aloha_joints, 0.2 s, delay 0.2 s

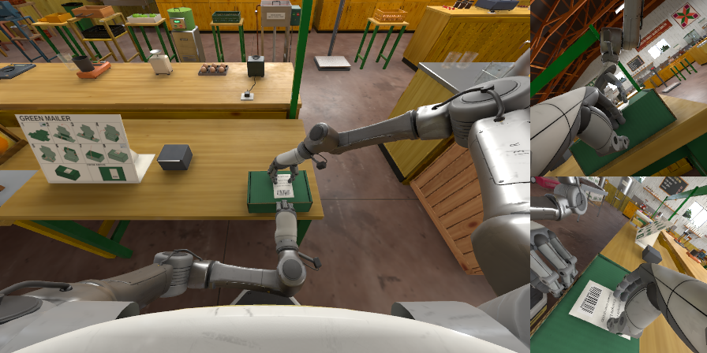R joints 82 50 -113 91 -33 25 106, 559 -72 896, -6 3 -100, 7 100 2, 41, tips 14 22 134, 25 79 136, 6 80 135, -11 79 131. L joints 23 10 -89 100 -58 -97 92, 433 -78 857, 68 2 -74, -74 -2 -68, 22, tips 15 -31 135, 25 -70 136, 7 -68 135, -11 -71 132. Torso joints 771. Base. Head 0 52. Camera 129 -1 1463, 62 0 -78, 0 -100 0
[0.397, 0.173, -1.560, 1.743, -1.006, -1.693, 1.612, 0.21, 0.015, -0.031, 0.135, 0.025, -0.070, 0.136, 0.007, -0.068, 0.135, -0.011, -0.071, 0.132, 1.431, 0.869, -1.964, 1.597, -0.582, 0.444, 1.847, 0.39, 0.014, 0.022, 0.134, 0.025, 0.079, 0.136, 0.006, 0.080, 0.135, -0.011, 0.079, 0.131, 0.771, 0.000, 0.000, 0.000, 0.001, 0.899]

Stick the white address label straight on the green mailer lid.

[0.398, 0.175, -1.555, 1.745, -0.996, -1.689, 1.610, 0.22, 0.016, -0.031, 0.135, 0.025, -0.070, 0.136, 0.006, -0.071, 0.137, -0.011, -0.070, 0.132, 1.444, 0.893, -2.011, 1.702, -0.623, 0.369, 1.890, 0.41, 0.014, 0.023, 0.135, 0.025, 0.078, 0.136, 0.007, 0.083, 0.137, -0.011, 0.079, 0.131, 0.771, 0.000, 0.000, 0.000, 0.003, 0.899]
